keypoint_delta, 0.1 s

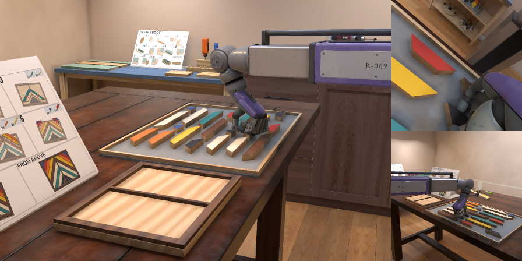R 150 378 1309, -19 98 8, 91 21 -36, 7, tips 17 28 104, 18 63 105, 6 36 86, -9 31 78, -18 32 70. Base. Camera 392, 0 27 96, 100 -1 0

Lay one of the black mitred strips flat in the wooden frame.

R500489500505501498493498502t501507497i502494497m500498497r500499496l501499496 B500500500
